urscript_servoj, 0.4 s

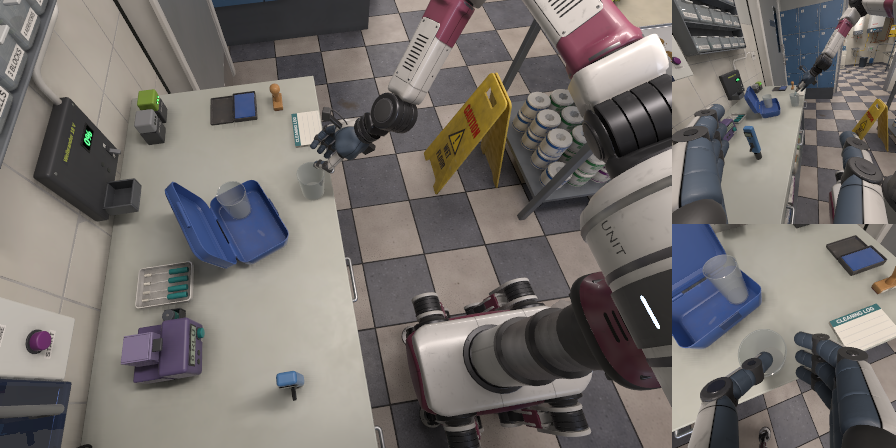R joints 146 67 -12 121 10 37 27, 473 -505 118, 66 -21 -72, -31 -95 0, 25, tips 0 -22 145, 23 21 146, 0 21 147, -23 21 147. L joints 143 80 16 128 10 -33 -37, 402 173 319, 24 -96 -17, -96 -21 -20, 126, tips 0 76 145, 23 -74 147, 0 -74 147, -23 -74 147. Torso joints 338. Camera 500 29 818, -5 -44 -90, -99 15 -2
servoj([2.5539, 1.1710, -0.2024, 2.1132, 0.1755, 0.6530, 0.4690]) # right
rq_move(204) # right
set_thumb([0.000, -0.022, 0.145]) # right
set_index([0.023, 0.021, 0.146]) # right
set_middle([0.000, 0.021, 0.147]) # right
set_ring([-0.023, 0.021, 0.147]) # right
servoj([2.4876, 1.3942, 0.2878, 2.2355, 0.1709, -0.5737, -0.6494]) # left
rq_move(0) # left
set_thumb([0.000, 0.076, 0.145]) # left
set_index([0.023, -0.074, 0.147]) # left
set_middle([0.000, -0.074, 0.147]) # left
set_ring([-0.023, -0.074, 0.147]) # left
set_torso([0.338])

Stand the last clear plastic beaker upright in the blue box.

servoj([2.3353, 1.2076, -0.0151, 2.0258, 0.1425, 0.6500, 0.4709]) # right
rq_move(216) # right
set_thumb([0.000, -0.018, 0.144]) # right
set_index([0.023, 0.019, 0.146]) # right
set_middle([0.000, 0.018, 0.147]) # right
set_ring([-0.023, 0.018, 0.147]) # right
servoj([2.4885, 1.3948, 0.2870, 2.2356, 0.1702, -0.5738, -0.6488]) # left
